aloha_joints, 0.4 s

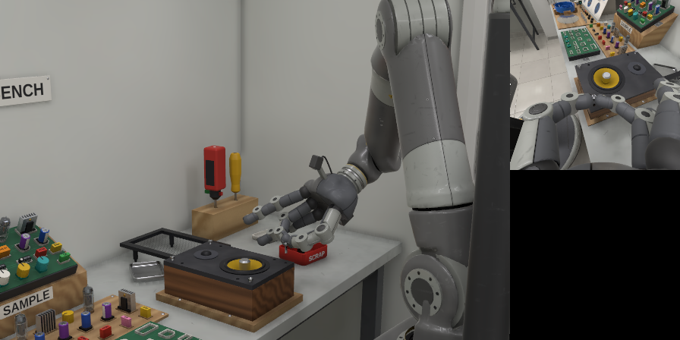R joints 13 13 -32 125 18 107 -89, 421 -54 921, 20 82 -54, 97 -25 -3, 1, tips 0 -15 158, 30 107 170, 0 10 161, -30 106 170. Torso joints 573. Base. Camera -342 869 1341, 66 -72 -23, -74 -68 1
[0.226, 0.235, -0.561, 2.184, 0.307, 1.867, -1.552, 0.01, 0.000, -0.015, 0.158, 0.030, 0.107, 0.170, 0.000, 0.010, 0.161, -0.030, 0.106, 0.170, 0.573, 0.000, 0.000, 0.000]

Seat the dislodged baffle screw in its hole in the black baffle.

[0.227, 0.245, -0.560, 2.186, 0.312, 1.862, -1.559, 0.00, 0.000, -0.013, 0.157, 0.030, 0.109, 0.169, 0.000, 0.007, 0.160, -0.030, 0.110, 0.168, 0.573, 0.000, 0.000, 0.000]
